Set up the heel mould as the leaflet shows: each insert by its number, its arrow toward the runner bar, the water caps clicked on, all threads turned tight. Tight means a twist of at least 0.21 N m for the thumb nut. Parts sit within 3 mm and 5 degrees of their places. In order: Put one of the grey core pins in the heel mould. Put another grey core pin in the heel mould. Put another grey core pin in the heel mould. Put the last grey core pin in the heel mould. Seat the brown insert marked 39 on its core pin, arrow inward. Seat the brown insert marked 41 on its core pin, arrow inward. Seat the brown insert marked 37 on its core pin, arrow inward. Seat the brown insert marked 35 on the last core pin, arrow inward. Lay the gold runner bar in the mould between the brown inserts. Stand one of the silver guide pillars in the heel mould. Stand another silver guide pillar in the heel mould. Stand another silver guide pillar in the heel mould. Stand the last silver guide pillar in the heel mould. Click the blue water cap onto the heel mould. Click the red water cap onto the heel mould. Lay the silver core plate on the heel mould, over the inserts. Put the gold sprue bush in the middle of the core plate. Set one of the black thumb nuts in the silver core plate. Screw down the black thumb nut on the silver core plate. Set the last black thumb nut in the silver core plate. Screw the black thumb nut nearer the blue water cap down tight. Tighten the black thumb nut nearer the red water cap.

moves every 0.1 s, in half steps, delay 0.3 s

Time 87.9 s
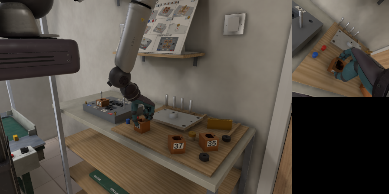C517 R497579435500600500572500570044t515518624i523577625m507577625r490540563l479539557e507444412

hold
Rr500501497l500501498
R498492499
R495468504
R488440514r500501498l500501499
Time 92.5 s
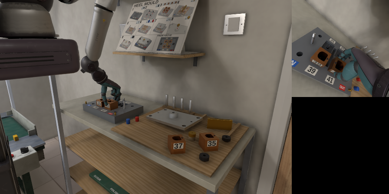C517 R455573483500600500565500576044t515517624i524576625m506576626r490543556l478542551e472440447

hold
R499500498t503528493i498486497m499486496
Rt501510499i499495499m500495499
Rt500499500i500501500m500501500
Rt500497500i500503500m500503500
Rt500496500i500505500m500505500
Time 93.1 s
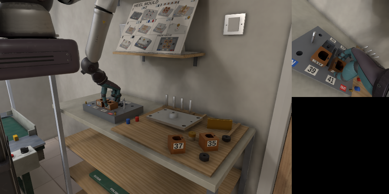C517 R455574483500600500565500576044t515516625i524576625m507576626r490543556l478542551e471441448

Rt500493500i500508500m500508500r500500503l501498502
Rt500496500i500504500m500504500r500499503l500499503
Rt500499500r500498507l501498506
Rr500499504l500499503
Rt500502500l500500502
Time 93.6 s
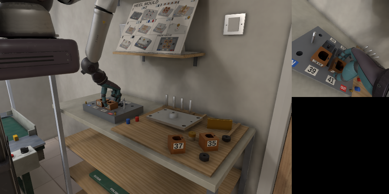C517 R455574483500600500565500576055t515512625i524581625m507581626r490542556l478542551e471442448

R499494496r500500502l501499503
R501470496
R504440493500502500500r500500502
R516418478499506498500r500500502l500500502
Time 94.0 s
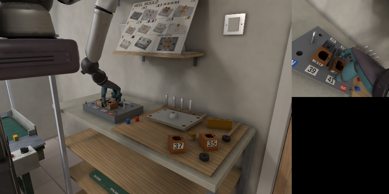C517 R455574483500600500565500576057t515510625i524583625m507583626r490541562l478540556e471442448

R533412457497510497500
R554434430494516493500
R571462410491520492500r500499501
R584488396489524491500e531478464
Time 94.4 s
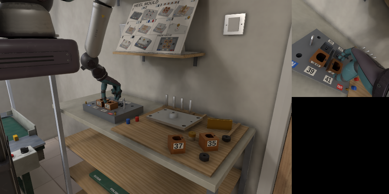C517 R456567482500600500566500575057t515511625i524583625m507583626r490541564l479539559e471434445

R587500393489526491500
R590506390489528491500
R588506390489526491500
R590508390489526491500
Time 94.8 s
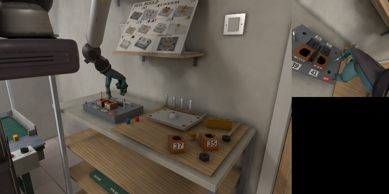C517 R467559470504600496573500568057t515511625i524583625m507583626r490540566l478539560e473425438

R590508388488526493500
R590508388488528493500e543504462
R590508388488528493500e544504460
R590508390488528493500e542506460
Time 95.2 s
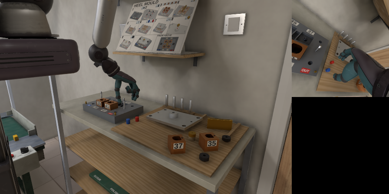C517 R482560453508599489583500556057t515511625i524583625m507583626r490540566l478539560e480424433

R590508390488526493500e540506461
R588508390486526494500e538506459
R590508390486526494500
R590508390486526496500
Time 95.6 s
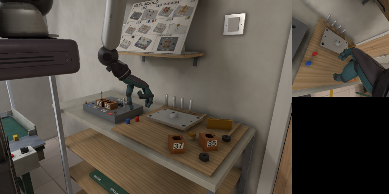C517 R497562435509598481590500543057t515511625i524583625m507583626r490540566l478539560e487425427

R590508390486526496500
R590508390486526496500
R586512395486526496500
R566524420489520497500
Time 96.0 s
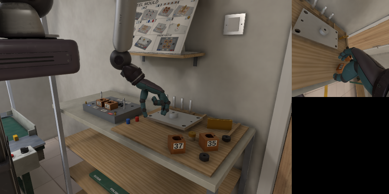C517 R512563418508596472596500529057t515511625i524583625m507583626r490540566l478539560e493426420

R543536448493514498500
R519532473
hold
hold
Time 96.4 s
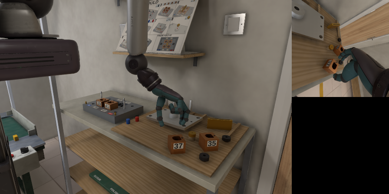C517 R526565401506593465599500516057t515511625i524583625m507583626r490540566l478539560e498428415

hold
hold
R499524498t500497500i500502500m500502500e515524500
R498546499e522548504
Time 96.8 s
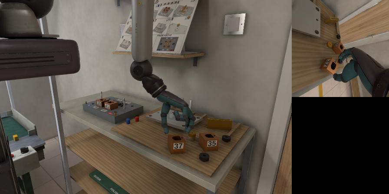C517 R528570398505593463599500513057t515511625i524583625m507583626r490540566l478539560e501433415

R498556499e525560505
R498550499e519552507
R499532498e511534503
R499516498500500500500e506518500
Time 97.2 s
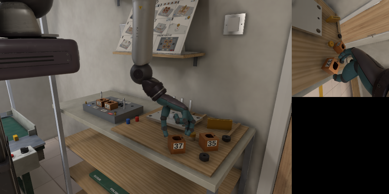C517 R528574398505593463599500513060t515509625i524584625m507585626r490540566l478539560e502436415

hold
hold
hold
Rt500505500i500495500m499495500
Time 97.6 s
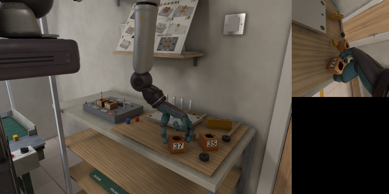C517 R528579398505593463599500513061t515508625i524585625m507585626r490540566l478539560e505443416

hold
Ri500495500m500494500
Rt500504500i500495500m500494500
Rt500504500i500495500m500494500
Rt500504500i500495500m500494500
